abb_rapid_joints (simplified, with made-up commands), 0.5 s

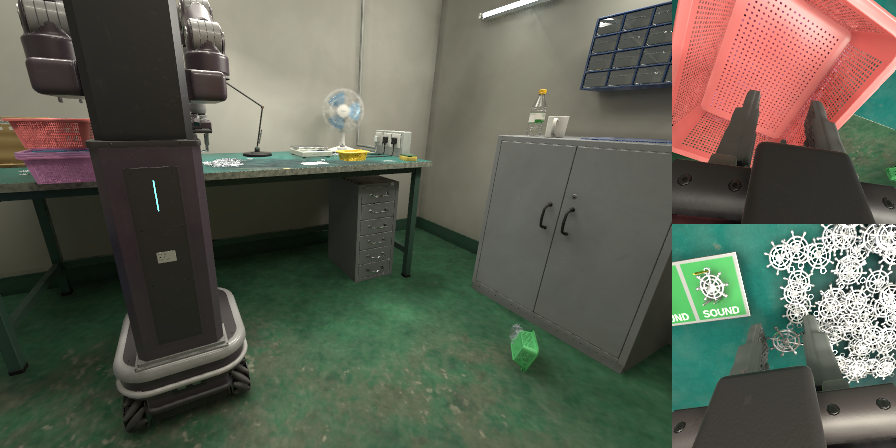R joints -3 52 20 99 11 1 -9, 460 -168 826, 15 1 -99, 3 -100 -1, 34. L joints 11 8 22 126 0 24 0, 327 241 1013, -1 0 -100, 19 -98 0, 43. Torso joints 769. Base. Camera -1108 -64 963, 84 -43 -32, -45 -89 2
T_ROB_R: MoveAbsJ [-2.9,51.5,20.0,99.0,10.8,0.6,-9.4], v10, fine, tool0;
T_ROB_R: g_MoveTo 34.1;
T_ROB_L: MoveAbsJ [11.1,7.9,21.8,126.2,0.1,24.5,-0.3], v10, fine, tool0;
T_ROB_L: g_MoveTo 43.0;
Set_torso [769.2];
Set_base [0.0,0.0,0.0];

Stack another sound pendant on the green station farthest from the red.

T_ROB_R: MoveAbsJ [-5.7,56.4,12.9,97.2,1.4,7.2,-2.3], v60, fine, tool0;
T_ROB_R: g_MoveTo 28.2;
T_ROB_L: MoveAbsJ [11.1,8.0,21.7,126.2,0.2,24.6,-0.3], v10, fine, tool0;
Set_base [0.0,0.1,0.0];
